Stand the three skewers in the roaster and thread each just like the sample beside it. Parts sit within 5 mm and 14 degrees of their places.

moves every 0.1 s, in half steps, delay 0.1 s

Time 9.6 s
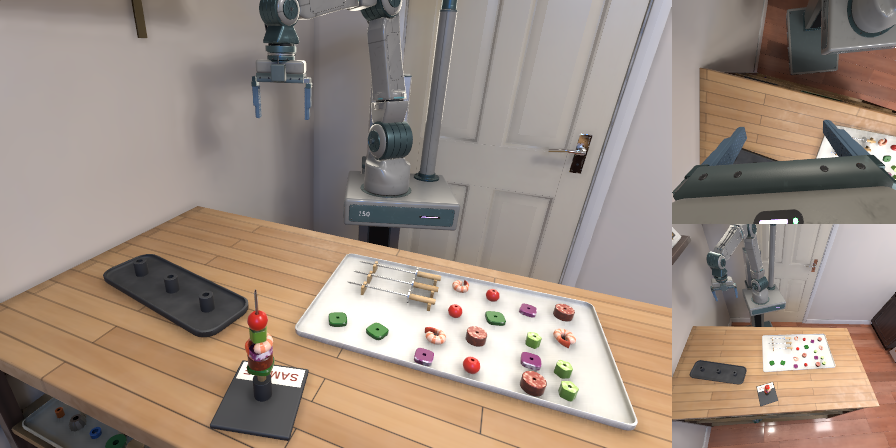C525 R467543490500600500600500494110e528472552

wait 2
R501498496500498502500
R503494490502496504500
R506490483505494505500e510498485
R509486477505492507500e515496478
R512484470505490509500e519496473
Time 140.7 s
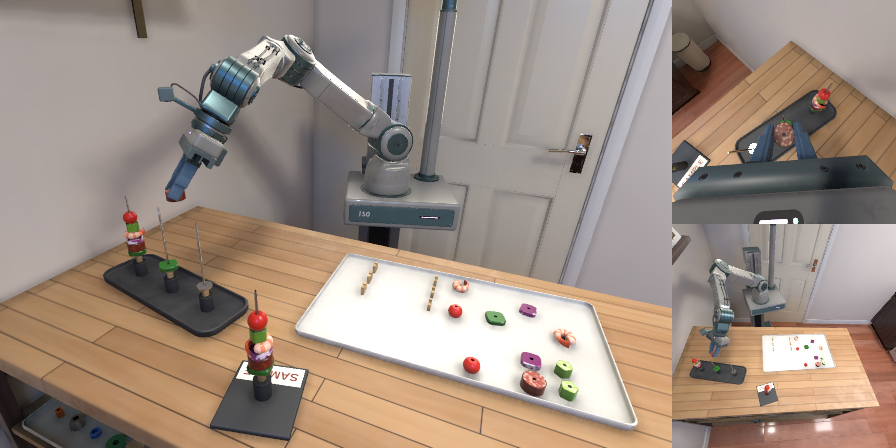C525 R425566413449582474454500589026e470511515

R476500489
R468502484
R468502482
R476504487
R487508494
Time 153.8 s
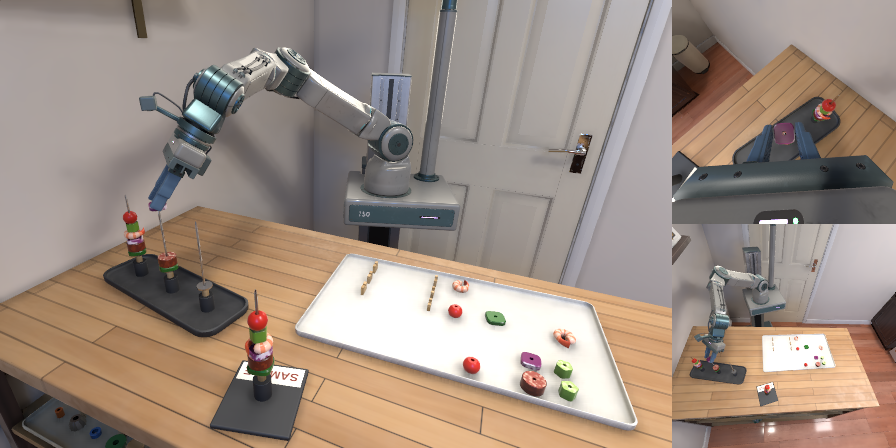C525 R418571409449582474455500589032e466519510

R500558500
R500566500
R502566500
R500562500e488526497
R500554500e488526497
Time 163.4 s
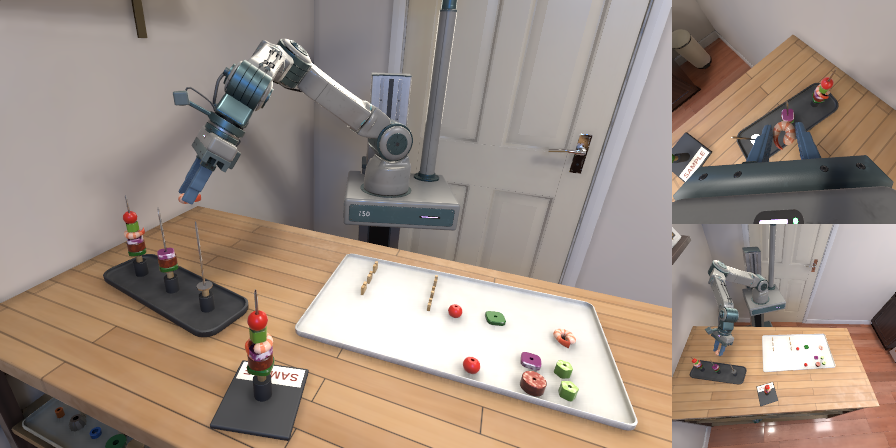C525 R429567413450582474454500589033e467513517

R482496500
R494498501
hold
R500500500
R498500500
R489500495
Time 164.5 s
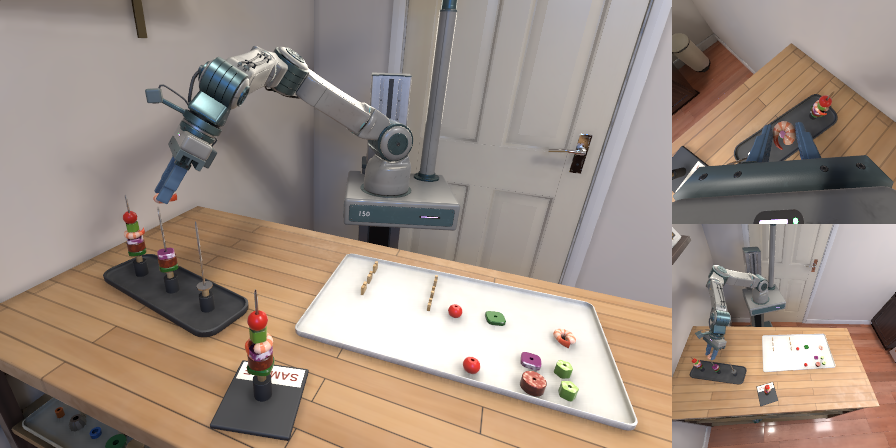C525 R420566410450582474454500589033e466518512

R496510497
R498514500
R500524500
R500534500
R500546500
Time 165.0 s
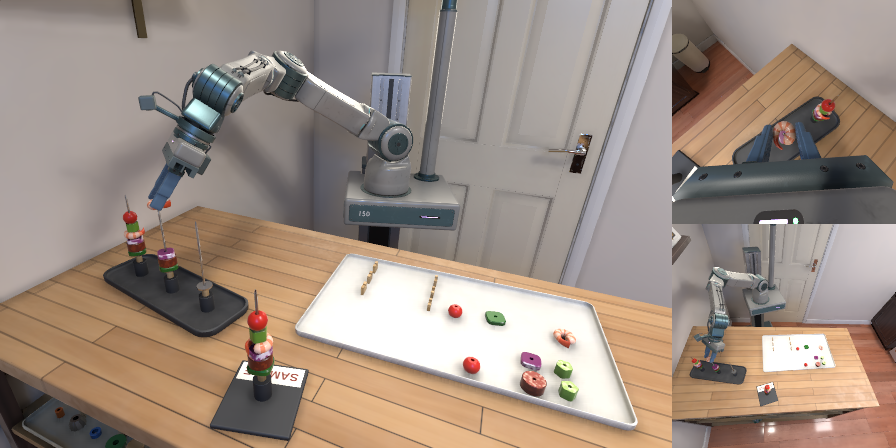C525 R418570409449582474454500589033e465520511

R500552500e488520501
R500558502e486524502
R500560500e488524499
R500554500e490520497
R502548500e492518497
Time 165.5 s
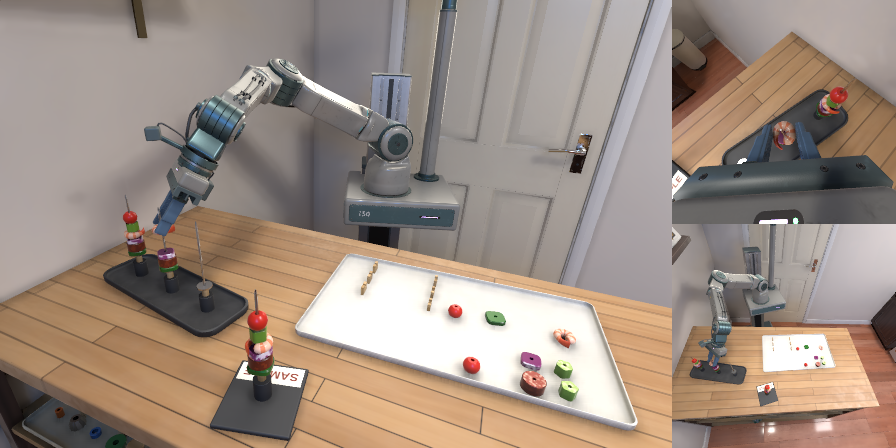C525 R418583409449582474454500589033e462525511

R500538500e494514499
R500526502e496512499
R500512500
hold
R500500500
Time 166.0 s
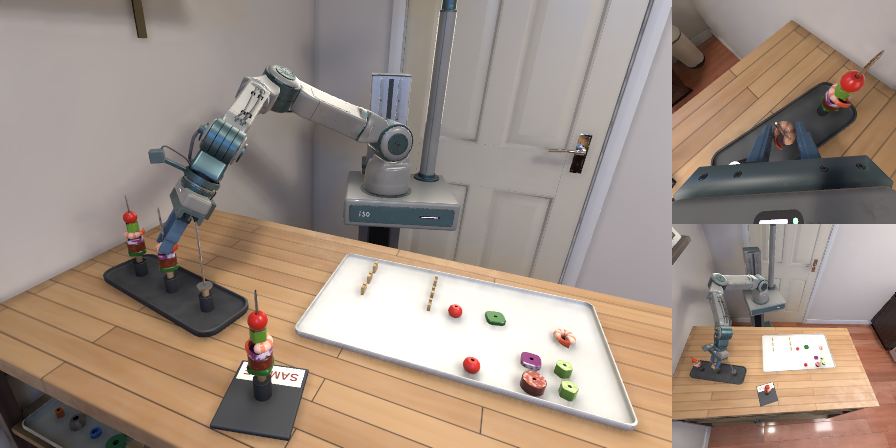C525 R418591410449582474454500589033e461528511

hold
R502500500500500500514
hold
hold
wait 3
R511498505
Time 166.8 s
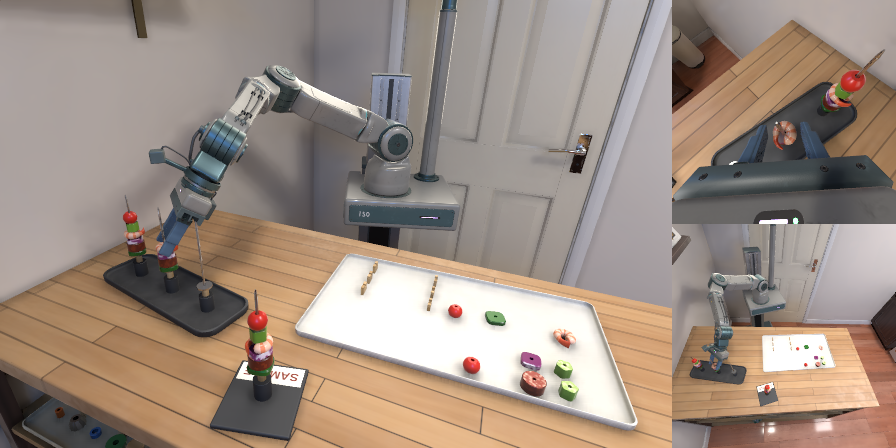C525 R418592409449582474454500589047e461528511

R525496509
R554492510
R577492507e513470506
R600496498500498500500e516472498
R609502487500494500500e519476488
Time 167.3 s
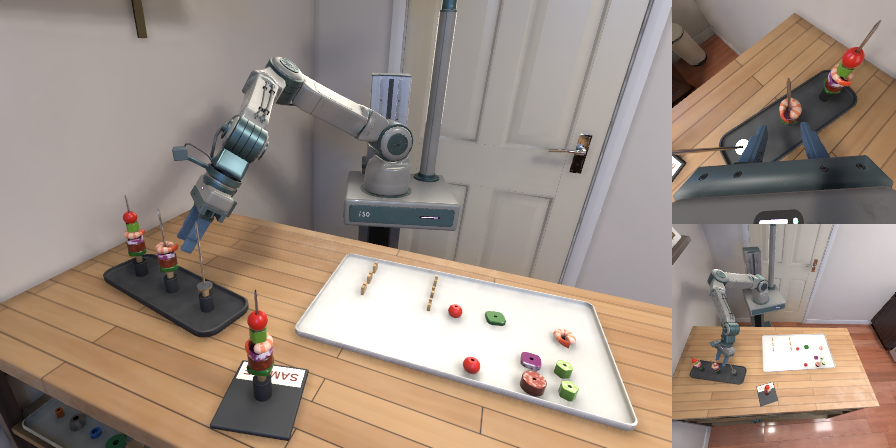C525 R433590411449582473454500589047e463522512

R614504476500486500500e520480479
R615506470500478500497e517486478
R614508464500470500500e513494476
R612510460500466500500e513500474
R614510458500464500500e514502470
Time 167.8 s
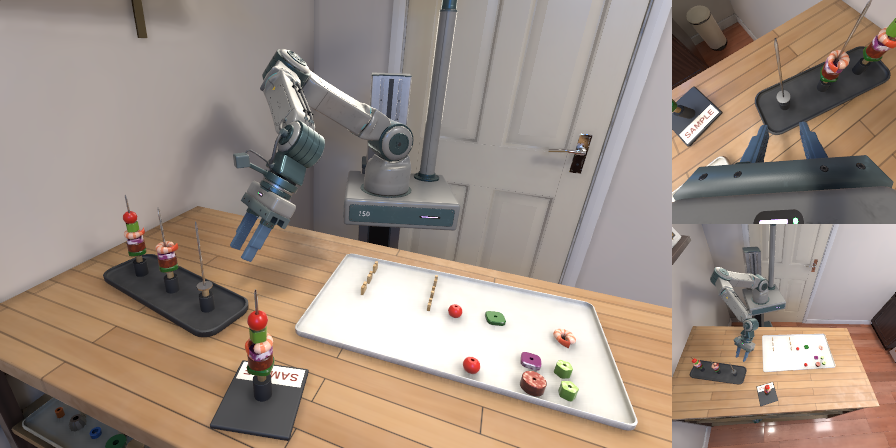C525 R462592404455582464437500577044e468519507

R614510458500464500500e514506468
R614510458500464498500e516508464
R612512458500466498497e517510460
R612510460500466500497e519510457
R614510460500464500500e521514455
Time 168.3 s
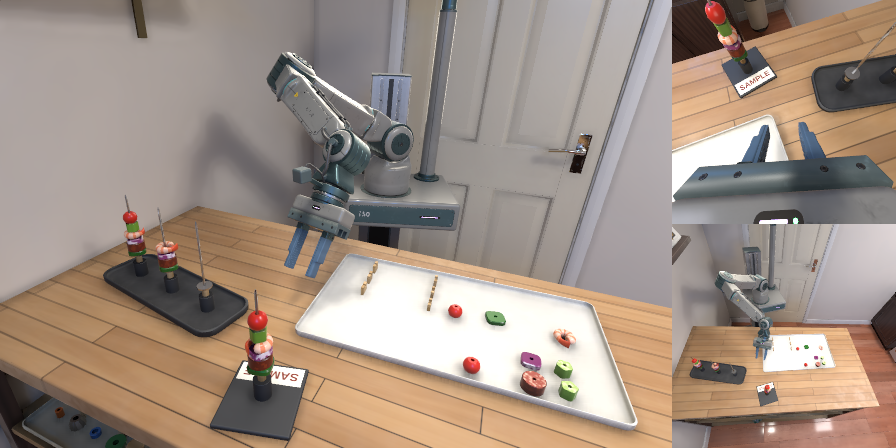C525 R488594394467582453418500557041e471520500

R614510460500464500500e523516455
R614510460500466500500e526518452
R614508460500466500500e528518450
R614510460500464500500e530520450
R612510460500464498500e532524450
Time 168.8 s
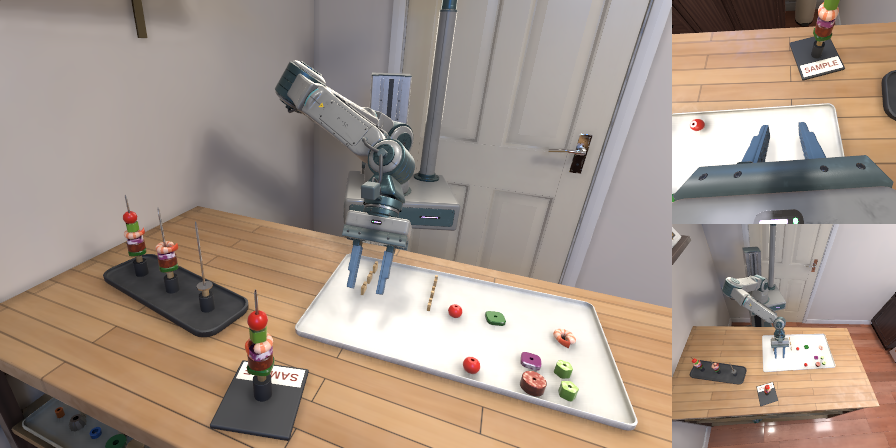C525 R517597385483582445404499529041e478524487

R614512462500466498497e536526449
R614508462500466500500e540526449
R614510462500464500500e544528448
R614510462500464500500e546530450
R612510464500466500500e550534450
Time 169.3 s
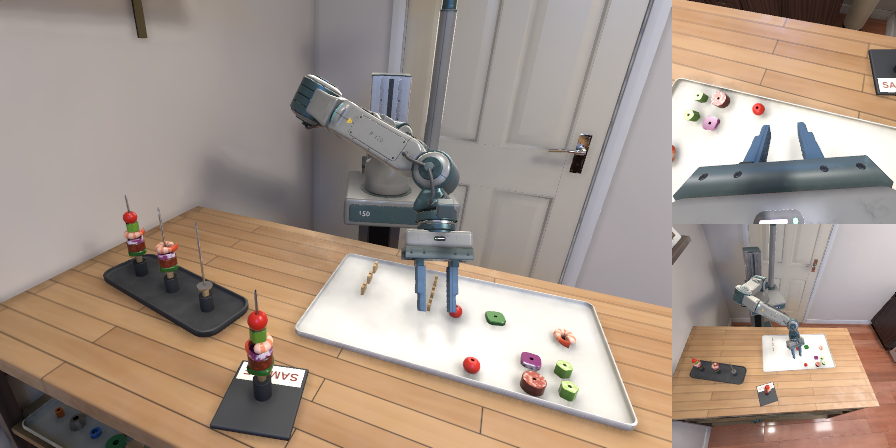C525 R546600375501582443400500499038e488530474

R614508464500466500500e554534451
R614510464500464500500e559536452
R614510464498464498497e561538454
R612510464498468498500e567540455
R603508467500476500500e570536461
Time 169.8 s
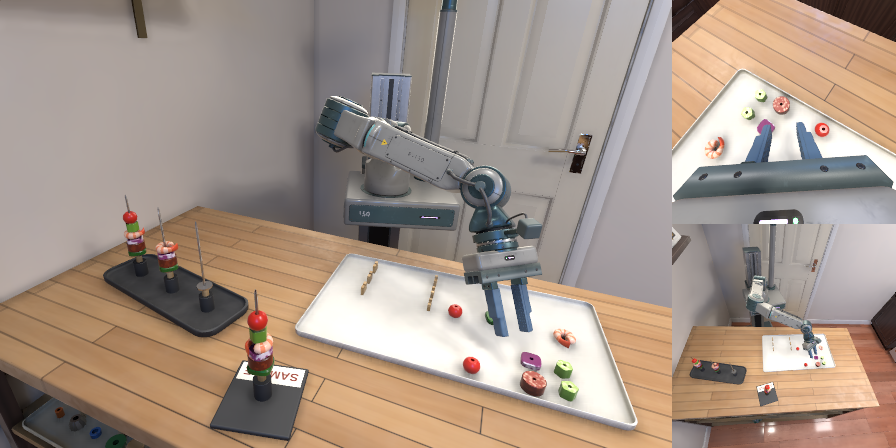C525 R575602366518582446405500468035e502539462

R591508471500482500500e570532465
R566504478
R541502487
R517500494
hold
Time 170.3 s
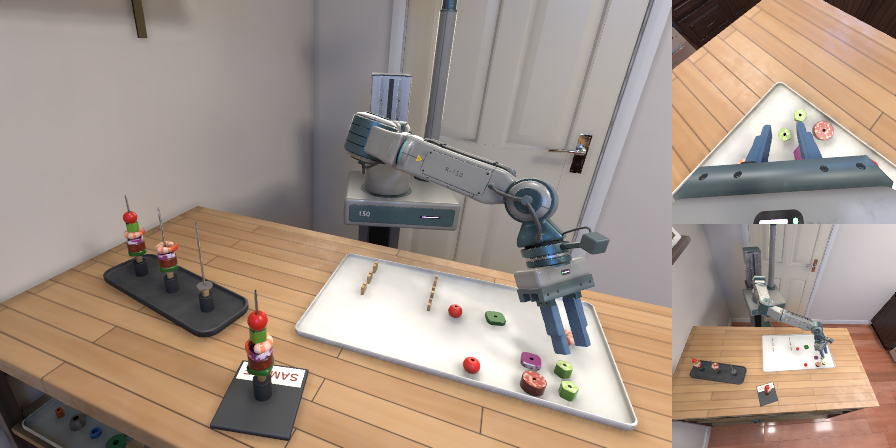C525 R593603360524582448409500459035e518546454

hold
R498500500500498500500
hold
R500500500
hold
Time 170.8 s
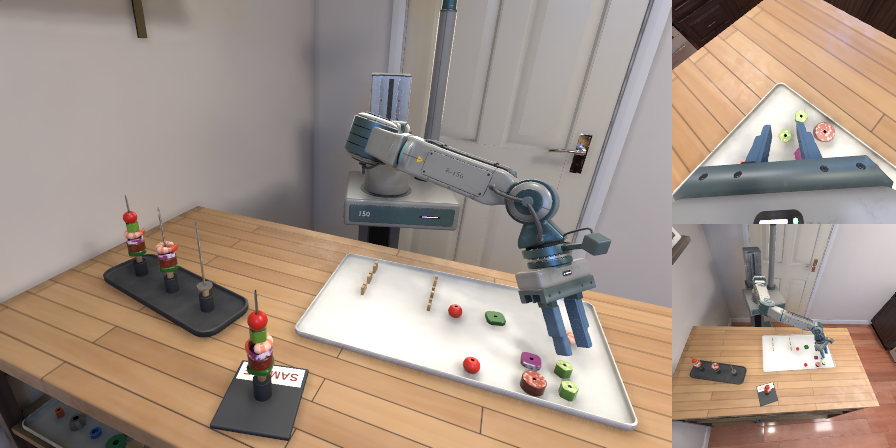C525 R593604360524582448409500458035e518546454

R500510502
R500522500500498500497
R500538500
R500546500500498500497
R500542500e498526496
R498532500
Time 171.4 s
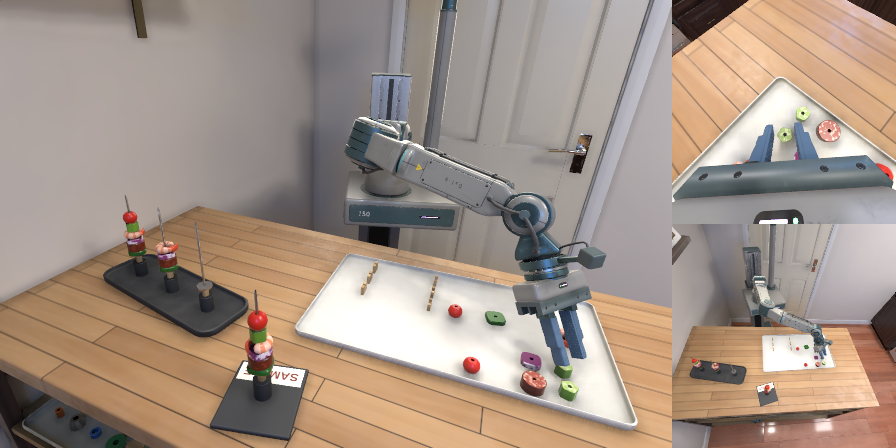C525 R593610360525582448410500457029e518549453

R498516500
hold
hold
R500500500500500500497
R500500500500500500496
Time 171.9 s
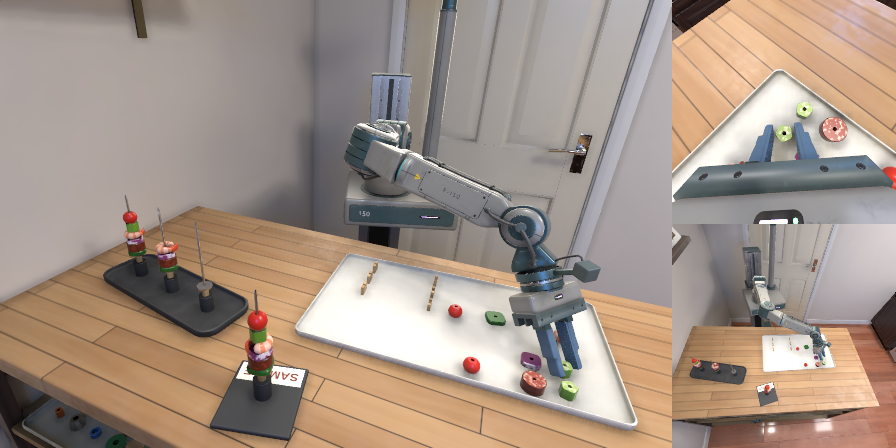C525 R593614360525582448410500457029e518552453

hold
R500500500500500500497
hold
R500500500500500500497
hold
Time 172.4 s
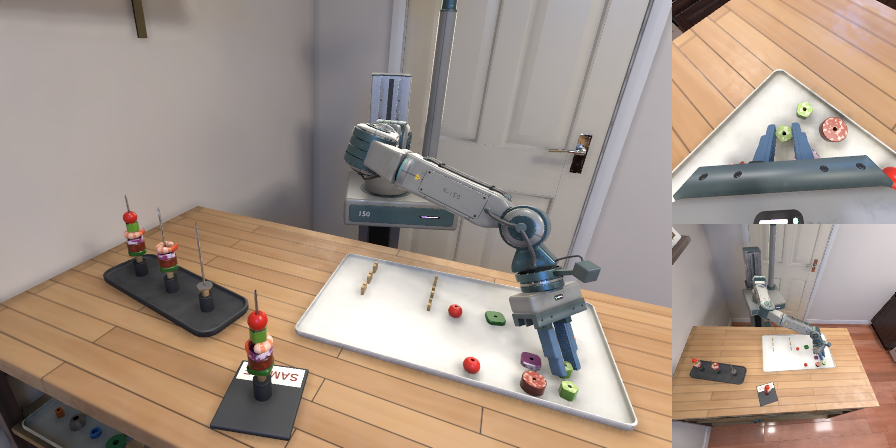C525 R593615360525582448410500457021e518552453

hold
R500500500500500500496
R500500500500500500509
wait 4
R498488500
R494470503
R481444506
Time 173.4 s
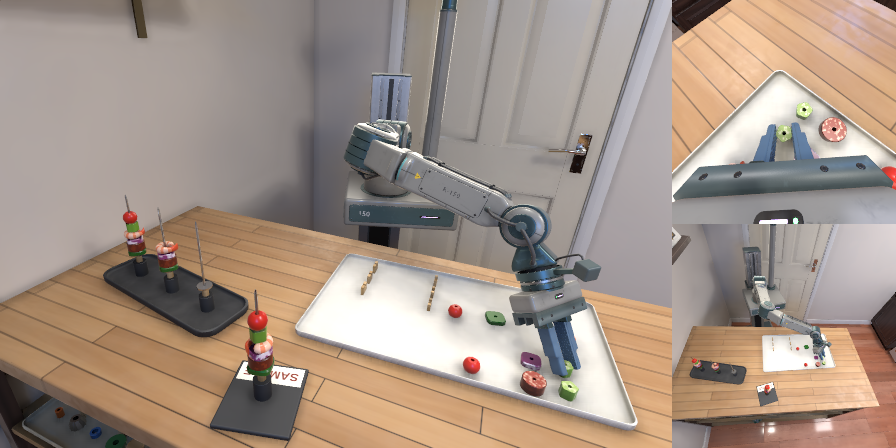C525 R593613360525582448410500457021e518551453

R463428513e464462519
R438424520500502500500e443458529
R417432526500506500500e430458537
R399444531500514500500e425454545
R391458534502524500500e428452551
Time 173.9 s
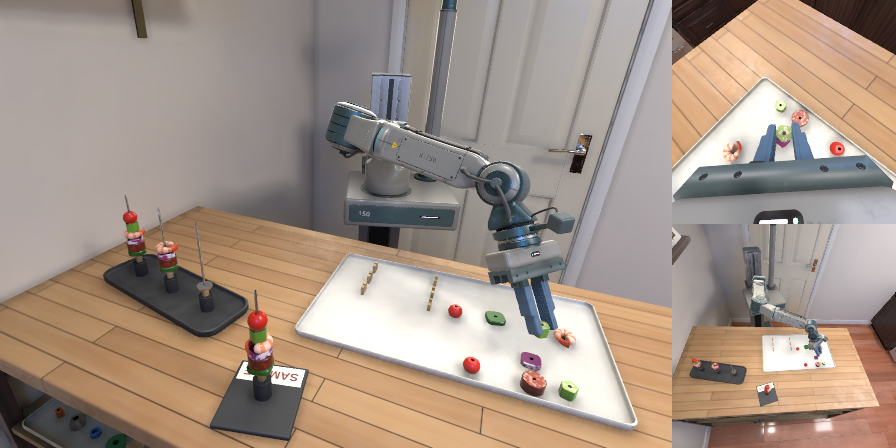C525 R579596365523582447409499459021e507542459

R387468534502530500500e434454552
R387474534500534500500e440456554
R385478534500534500500e445458557
R383478534500536500500e451458558
R384478536500536500500e455462558
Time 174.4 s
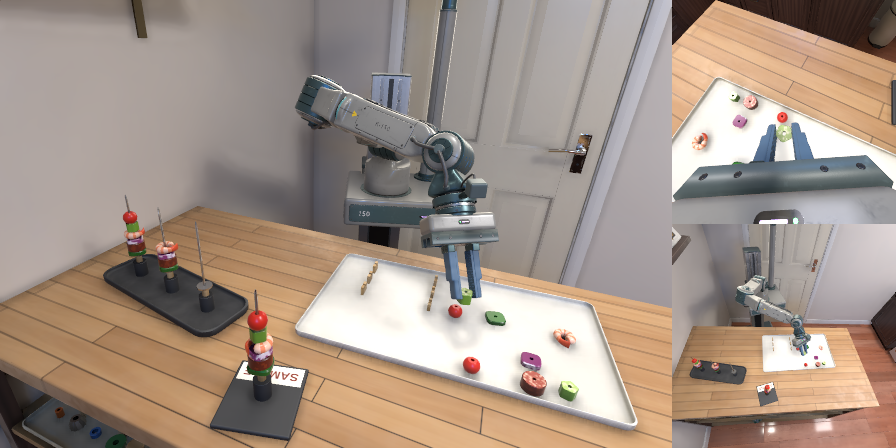C525 R550589373508582443401500486021e491530472

R384478536500536500500e459466557
R384478536502534500500e463468557
R384478536502534500500e467470556
R384478536500536500500e471470556
R384478536500536502500e474474554
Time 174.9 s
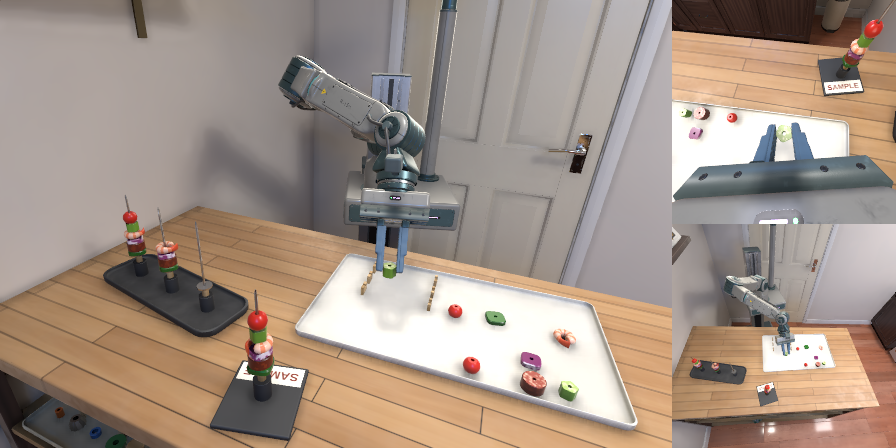C525 R520583382491582443401500517021e480521487

R384478536500536502500e478476551
R386478538500536500500e480478549
R384480538500536500500e482480549
R384478538500536500500e485482544
R384478538500536500500e487486542
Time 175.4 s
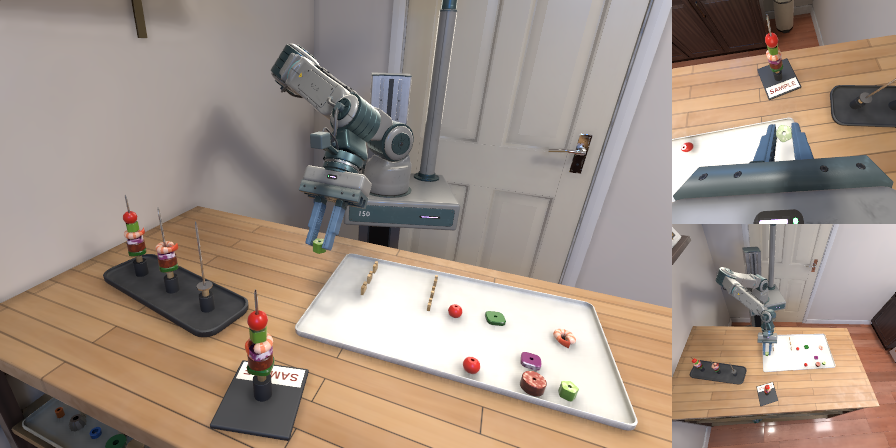C525 R490578391473582449411500546021e474515500

R386478538500534500500e489486538
R386478540500534500500e490490533
R384478540500536502500e492492529
R386480540502536502500e493496523
R386478540502536500500e494496519
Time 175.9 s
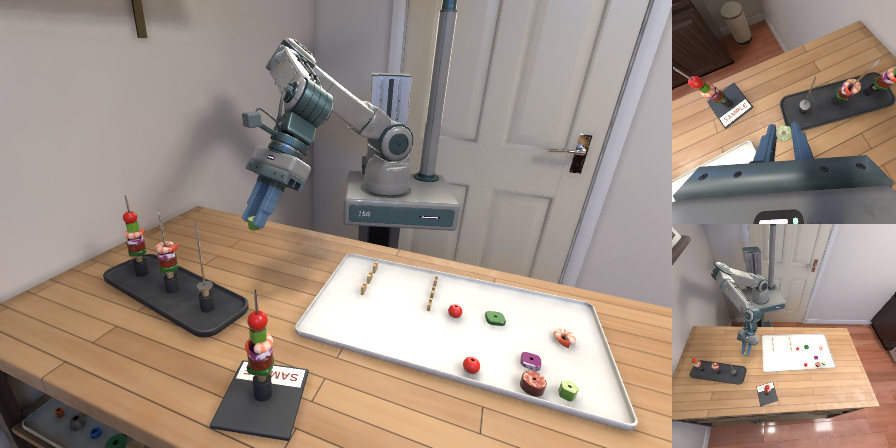C525 R461572401459582460430500571021e471513510

R386478540500536500500e494500517
R386478540500534500500e494502513
R396480537500526502500e489506511
R409482531500518502500e489508511
R432488524
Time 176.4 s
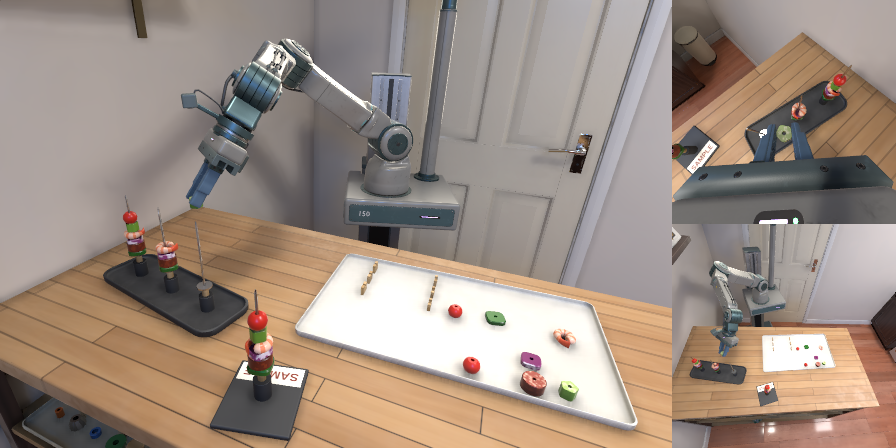C525 R433567410450582472452500588021e469513514

R458492515500504500500
R480494504
R494498501
hold
hold
R489500495
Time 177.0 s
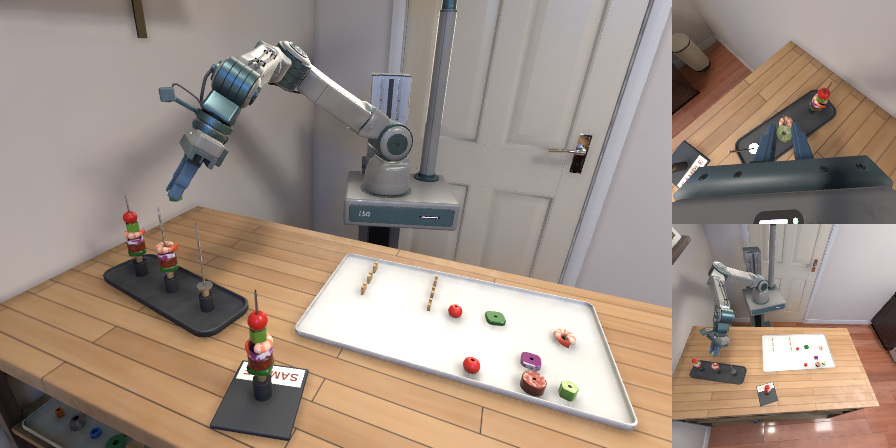C525 R425566413449582474454500589021e467514515

R476500489
R468502484
R468502484
R476504489
R487508494
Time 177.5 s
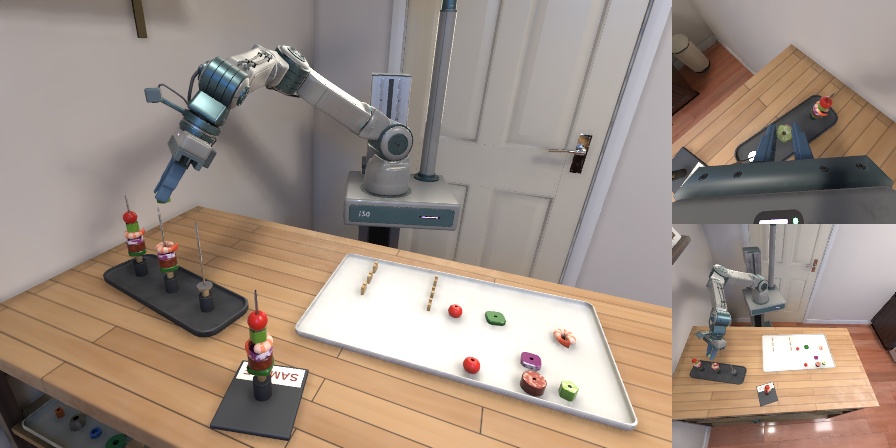C525 R420566410449582474454500589021e467517512

R496510497
R500514500
R500526500e490512503
R500538500e488518503
R500550500e488520501
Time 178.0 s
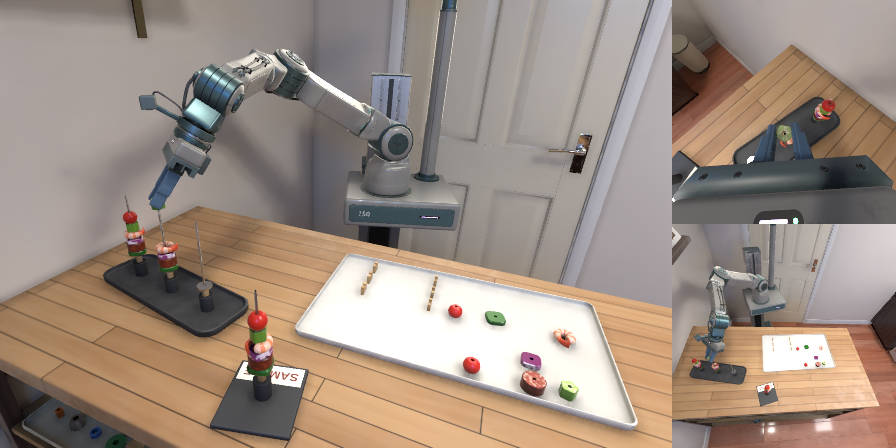C525 R418569409449582474454500589021e466519511

R500558500e488520501
R500560500e488522499
R500558500
R500544500
R502530500
